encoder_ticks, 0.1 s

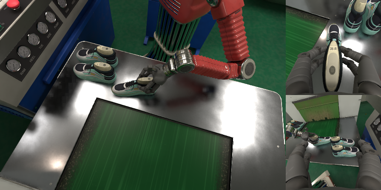R joints 60 30 -31 135 64 -82 120, 470 -13 321, 46 74 -49, 79 -59 -17, 126, tips 18 -74 147, 18 74 147, -18 74 147, -18 -74 147. L joints -7 50 16 133 -123 70 -89, 465 348 83, 62 -28 -73, -41 -91 0, 24, tips 18 21 144, 18 -19 144, -18 -29 145, -18 29 145. Torso joints 321. Camera 654 644 753, -22 -33 -92, -88 48 4
2731,2390,1699,3585,2779,1120,3412,126,18,-74,147,18,74,147,-18,74,147,-18,-74,147,1969,2619,2229,3557,653,2843,1034,24,18,21,144,18,-19,144,-18,-29,145,-18,29,145,321

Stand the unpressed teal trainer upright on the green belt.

2730,2390,1699,3586,2779,1121,3412,126,18,-74,147,18,74,147,-18,74,147,-18,-74,147,1988,2641,2248,3575,681,2867,1059,7,18,-4,132,18,16,125,-18,10,128,-18,-10,128,321
